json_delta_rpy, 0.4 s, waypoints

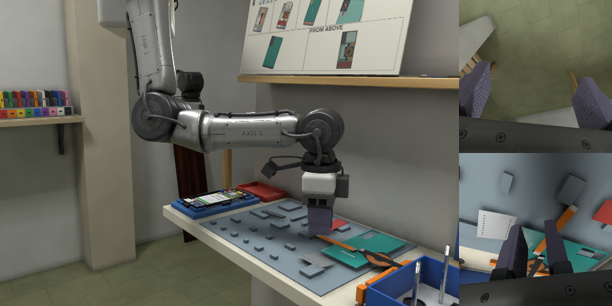R 362 -512 48, 4 -2 -100, 45 89 0, 23. L 140 235 114, 0 0 -100, 0 100 0, 94. Base. Camera 122 -1128 314, 11 97 -21, 99 -11 1

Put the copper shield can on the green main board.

{"right": {"position": {"x": 81.2, "y": -108.0, "z": -5.1}, "rotation": {"roll": 1.9, "pitch": -0.8, "yaw": -27.7}}, "left": {"position": {"x": 0.1, "y": -0.1, "z": 0.0}}, "base": {"forward": 0.1, "left": 0.1, "turn_left": 0.0}}
